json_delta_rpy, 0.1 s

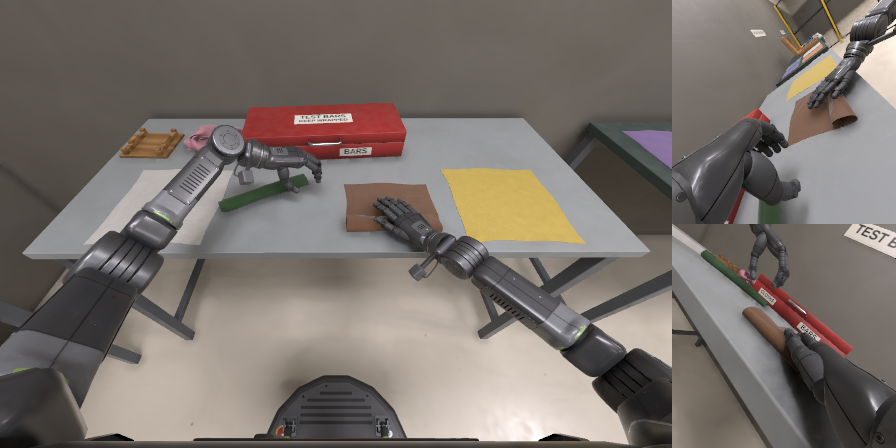R 515 -159 824, 41 25 -88, 75 46 48, 29, tips 56 105 73, 27 143 96, 4 153 102, -18 145 98, -40 123 85. L 608 81 936, 12 -33 -94, -32 88 -35, 50, tips 15 -14 124, 21 -79 125, 4 -80 125, -13 -80 122, -27 -82 109. Base. Head 0 49. Camera 84 0 1395, 64 0 -77, 0 -100 0

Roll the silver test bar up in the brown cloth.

{"right": {"position": {"x": 3.5, "y": -0.2, "z": -0.4}, "thumb": {"thumb_x": 1.2, "thumb_y": -1.4, "thumb_z": 0.4}}}
